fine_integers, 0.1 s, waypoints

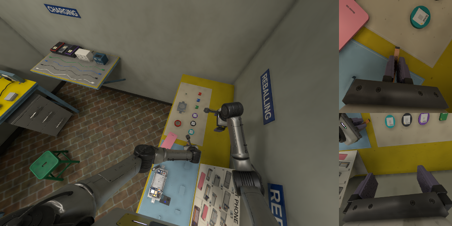R 537 -224 1140, 1 1 -100, 100 3 1, 94. L 402 -99 900, 45 13 -88, 29 -96 1, 10. Base. Camera 221 13 1799, 43 10 -90, 22 -98 0
53745,-22371,114022,-21877,-22536,-253,9400,40213,-9887,90039,-29543,-4449,-7318,1005,0,0,0

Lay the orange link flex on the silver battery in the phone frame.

53726,-22351,113995,-21877,-22535,-247,9400,32896,-5361,92962,-29413,-4514,-7373,837,54,5,-3
